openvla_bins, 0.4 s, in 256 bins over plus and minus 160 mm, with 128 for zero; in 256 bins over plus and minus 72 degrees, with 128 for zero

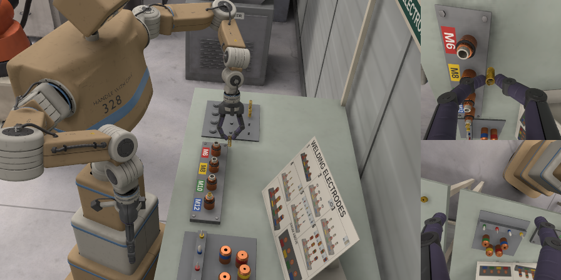R -202 243 1181, -3 75 66, -12 -66 74, 126, tips 0 -74 146, 0 74 147. L 74 -14 1714, -2 88 48, 100 -1 7, 10, tips 0 13 146, 0 -14 147. Base. Camera 1245, 4 -75 -66

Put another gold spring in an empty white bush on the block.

128 128 128 128 128 128 255 128 128 128 128 128 128 98 167 74 119 129 127 0 128 128 128 128 128 128 128 128 128
